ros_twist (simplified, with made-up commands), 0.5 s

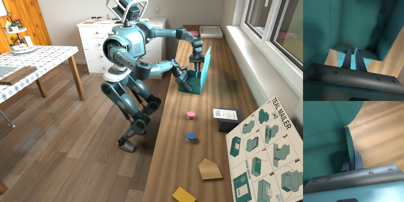R 532 -121 32, 66 -5 -75, -4 -100 3, 10. L 538 105 69, 12 0 -99, -99 6 -12, 14. Base. Camera 722 -1252 694, -33 76 -56, 93 37 -4

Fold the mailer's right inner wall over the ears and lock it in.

right_twist: {linear: {x: 0.000, y: 0.000, z: -0.010}, angular: {x: 0.01, y: 0.00, z: 0.00}}
right_gripper: {position: 0.008}
left_twist: {linear: {x: 0.000, y: 0.000, z: 0.000}, angular: {x: 0.00, y: 0.00, z: 0.00}}
left_gripper: {position: 0.016}
cmd_vel: {linear: {x: 0.000, y: 0.000}, angular: {z: 0.000}}
